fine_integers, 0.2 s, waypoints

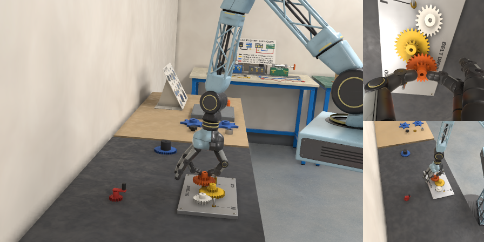R 540 16 932, 5 3 -100, 87 49 6, 18, tips 0 -25 157, 30 95 176, 0 16 159, -30 95 176. Base. Camera -71 1460 1521, 43 -87 -24, -89 -46 6
54008,1588,93189,15716,26821,832,1806,0,-2525,15717,3035,9500,17644,0,1611,15933,-3034,9498,17647,0,0,0

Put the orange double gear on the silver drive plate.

54030,1588,92140,15712,26814,836,390,0,-1877,15423,3034,9492,17651,0,618,15444,-3034,9489,17653,-55,0,0
